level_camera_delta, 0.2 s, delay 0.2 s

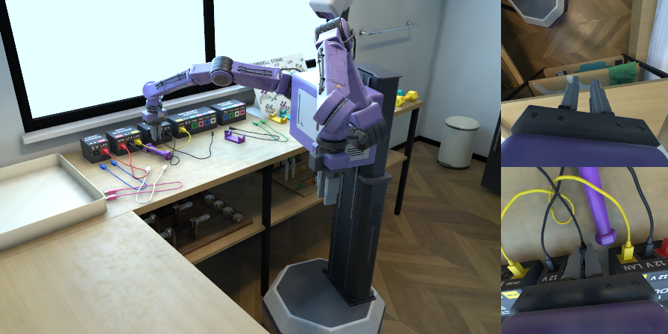R -411 744 1781, -4 100 5, -76 0 -64, 11. L 182 525 897, 0 100 0, 34 0 -94, 24. Base. Camera 801, 0 45 89, 100 0 0

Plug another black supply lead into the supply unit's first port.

R485501517501500502489 L500500500 B500500500
